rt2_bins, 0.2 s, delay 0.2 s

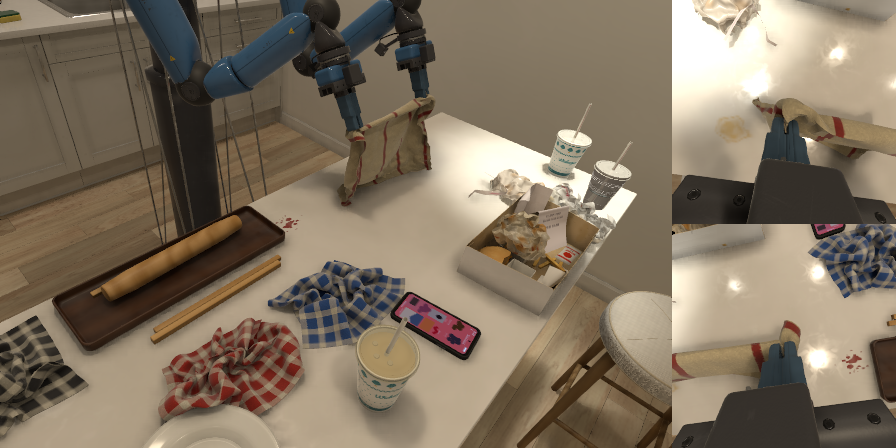R 519 32 1149, 52 0 -86, -1 -100 -1, 3. L 522 292 1148, 45 -1 -89, 0 -100 1, 3. Base. Camera 1043 -650 1560, -48 61 -63, 73 67 9

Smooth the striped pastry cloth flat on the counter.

0 106 124 134 128 125 127 241 107 125 134 128 124 127 255 128 128 128
